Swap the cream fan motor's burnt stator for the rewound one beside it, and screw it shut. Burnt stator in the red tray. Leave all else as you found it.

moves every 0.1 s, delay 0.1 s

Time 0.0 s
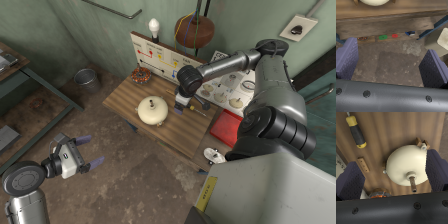C565 R518633323500600500447500415094e596585349 L430623269557565550566500425094e420627173

hold
R500498500 L500498500
R500492500e500492500 L500492500e500492500
R500484500e500484500 L500484500e500484500
R500478501e500478500 L500477500e500478500
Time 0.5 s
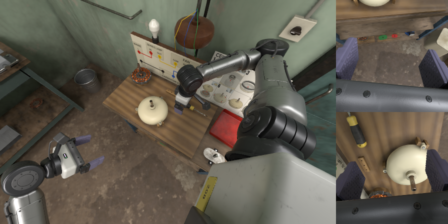C564 R520631325500600500446500416094e597585352 L431621273557565550565500424094e420626177

R500474500e500476501 L500474500e499476501
R500473500e500476501 L500474500e499476501
R500477500e500478500 L500478500e500478500
R500479500e500479500 L500478500e500478500
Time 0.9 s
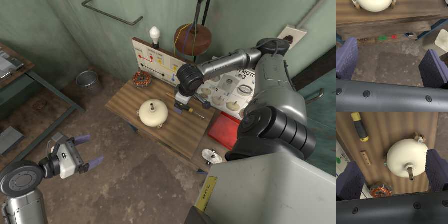C565 R518631324500600500448500414094e595585352 L431620268556565551567500426094e422627173

R500479500e500478500 L500478500e500478500
R500479500e500478500 L499479500e500478500
R500478500e500478500 L500478500e500478500
R500479500e500479500 L500479500e500479500
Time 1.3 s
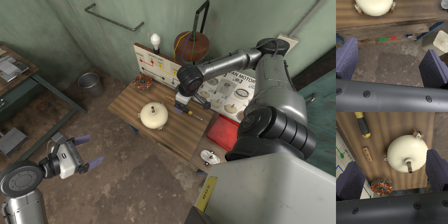C564 R522628325500600500447500415094e599582352 L434618271556565551566500425094e424624175

R500483500e500481500 L500483500e501481499
R500490500e500487499 L500490500e502486499
hold
L500500500
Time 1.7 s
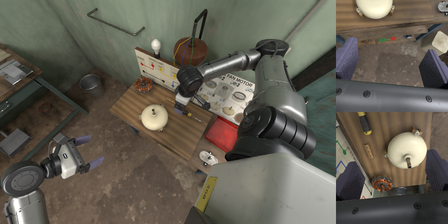C564 R514631324500600500446500416094e591584350 L426621270557565550566500425094e415625175

hold
hold
hold
B501500498
B503500493
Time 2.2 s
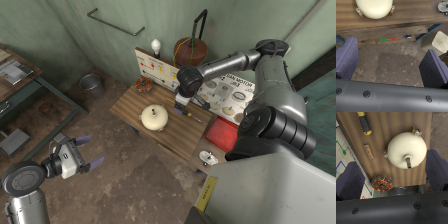C564 R514632324500600500446500416094e591584350 L426621271557565550566500425094e415625175

B506500485
B509500477
B513500469
B517501462
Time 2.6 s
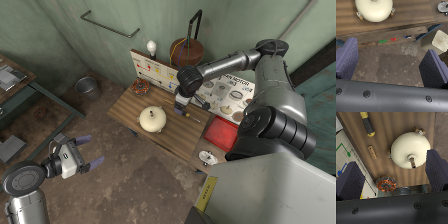C564 R520633331500600500447500416094e597585358 L432622277557565550566500425094e423626180

B520502455
B523502448
B526503441
B529505436
